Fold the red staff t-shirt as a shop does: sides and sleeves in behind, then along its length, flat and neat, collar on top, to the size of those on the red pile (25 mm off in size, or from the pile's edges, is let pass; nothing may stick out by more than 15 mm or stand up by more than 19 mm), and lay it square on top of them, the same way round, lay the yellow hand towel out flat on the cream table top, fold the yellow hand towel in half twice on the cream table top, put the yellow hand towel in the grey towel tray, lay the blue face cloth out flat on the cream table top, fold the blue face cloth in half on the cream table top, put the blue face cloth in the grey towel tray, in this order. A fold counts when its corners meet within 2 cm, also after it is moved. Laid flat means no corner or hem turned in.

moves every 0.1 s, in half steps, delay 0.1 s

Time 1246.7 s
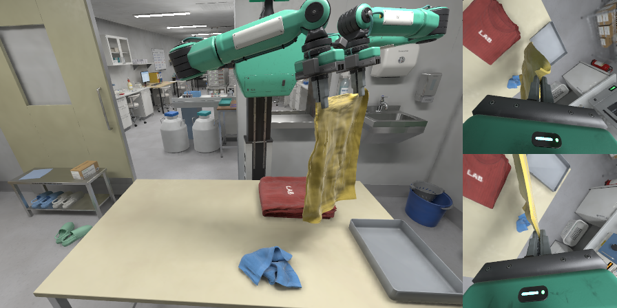C525 R559528385516597481560475424003e466497429 L601528419516597480561474425004e677476468

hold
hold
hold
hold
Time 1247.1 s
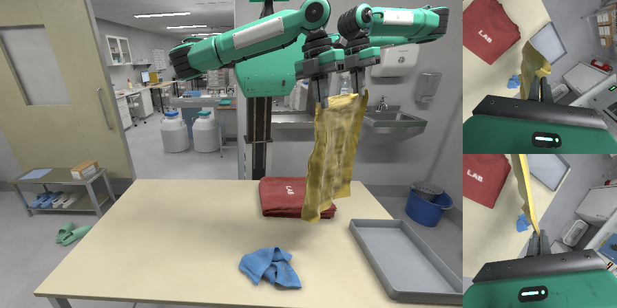C525 R559528385516597481560475424003e466497429 L601528419516597480561474425004e677476468

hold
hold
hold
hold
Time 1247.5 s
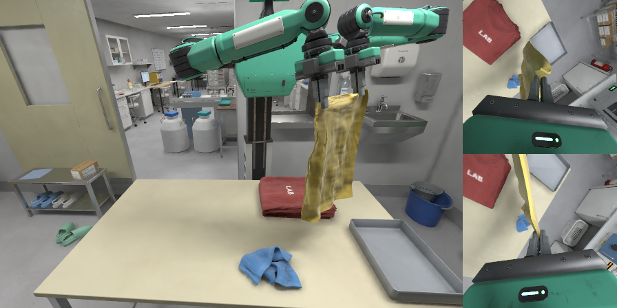C525 R559528385516597481560475424003e466497429 L601528419516597480561474425004e677476468

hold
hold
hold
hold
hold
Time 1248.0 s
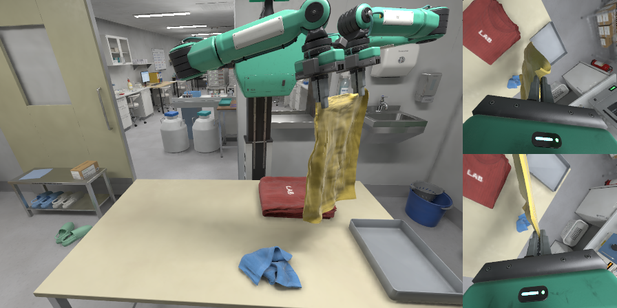C525 R559528385516597481560475424003e466497429 L601528419516597480561474425004e677476468

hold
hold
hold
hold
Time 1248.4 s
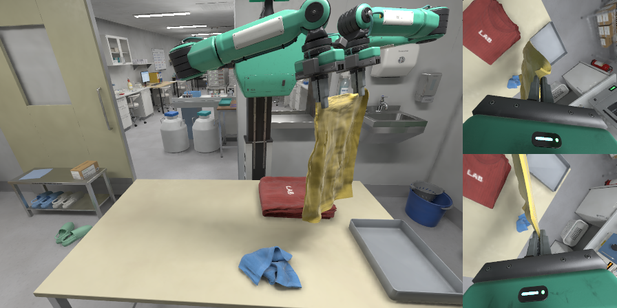C525 R559528385516597481560475424003e466497429 L601528419516597480561474425004e677476468

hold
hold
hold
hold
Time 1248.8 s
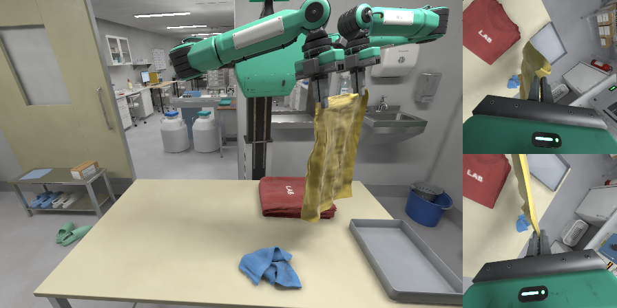C525 R559528385516597481560475424003e466497429 L601528419516597480561474425004e677476468

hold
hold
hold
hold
